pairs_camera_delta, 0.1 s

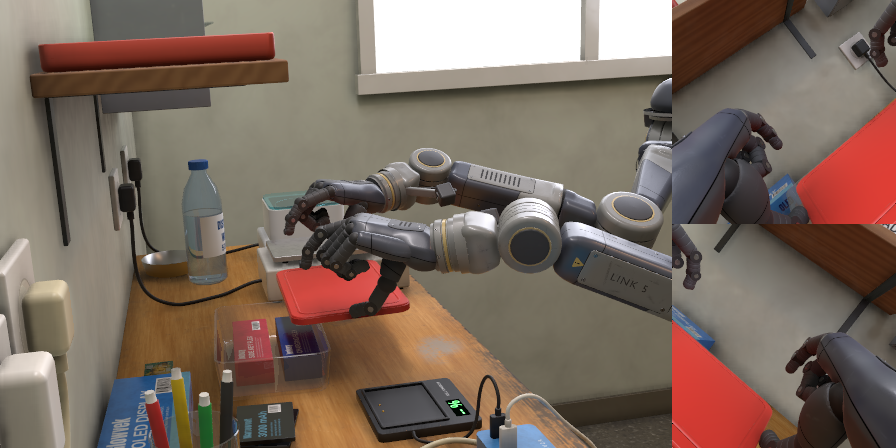R -39 31 1163, -56 81 -19, -64 -57 -52, 44, tips 14 6 119, 15 87 120, 6 43 74, -10 40 66, -22 39 60. L -6 73 967, -65 69 31, 73 69 0, 44, tips 14 -6 119, 15 -87 120, 6 -44 74, -10 -40 66, -21 -39 60. Camera 409, -5 -97 -23

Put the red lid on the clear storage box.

R: position x=-35 y=+6 z=-21 rotation rx=-0.2 ry=+0.8 rz=+0.6 grip=-2 thumb thumb_x=+5 thumb_y=+1 thumb_z=+0 middle middle_x=+0 middle_y=+0 middle_z=+0 ring ring_x=+0 ring_y=+0 ring_z=+0 little little_x=+0 little_y=+0 little_z=+0 | L: position x=-39 y=+6 z=-17 rotation rx=+0.5 ry=+0.4 rz=+0.3 grip=-2 thumb thumb_x=+6 thumb_y=-2 thumb_z=+0 index index_x=+0 index_y=+0 index_z=+0 ring ring_x=+0 ring_y=+0 ring_z=-1 little little_x=+0 little_y=+0 little_z=+0
